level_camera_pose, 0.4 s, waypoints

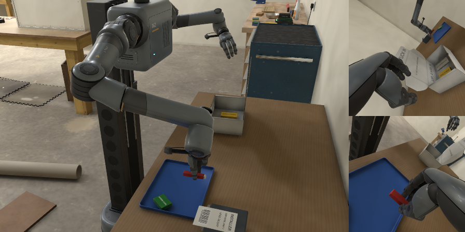R 59 651 827, 0 100 2, 15 -2 99, 11, tips 16 27 124, 24 57 124, 6 54 125, -13 42 57. L 284 487 1606, 31 85 -43, 7 43 90, 42, tips 17 -17 124, 26 -75 125, 6 -76 125, -15 -76 121. Base. Camera 741, -1 47 88, 100 2 0
R515663457500600502515498599011t500500500i500500500m500500500r500500500 L571622652531585457507543590042t500500500i500500500m500500500r500500500 B500500500

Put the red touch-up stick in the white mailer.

R523660479501600502517498599000t502515497i499494498m500493497r500501500 Lr500501500
